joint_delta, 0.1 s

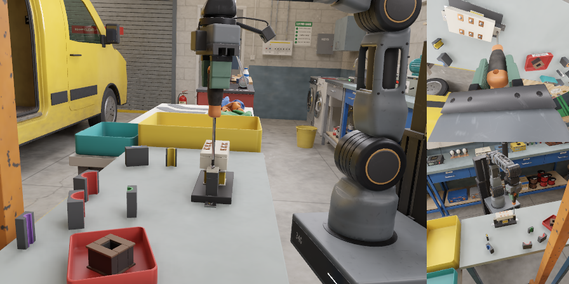R joints 2 -6 96 1 89 166, 403 -8 249, 0 1 -100, -20 98 1, 31. Torso joints 375. Base. Camera 535 723 298, -17 -96 -22, -98 17 4

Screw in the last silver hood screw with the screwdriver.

R498502501497501503469 B500500500
